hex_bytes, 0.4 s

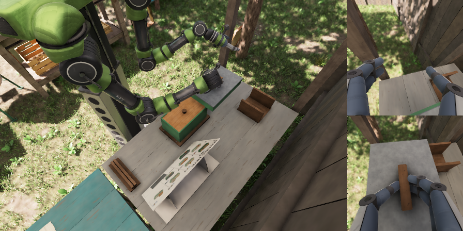R 190 843 756, 47 78 40, 69 -4 -72, 13, tips 0 -17 144, 12 13 146, -12 13 146. L 294 766 977, 73 57 38, 46 0 -89, 89, tips 0 54 146, 12 -53 147, -12 -53 147. Base. Camera 1090, -5 84 54, 100 6 0

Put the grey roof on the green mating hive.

4C37325057F58047FFFFF800800800800800800800800800800800800800800800496800800800800800800800800800800800800
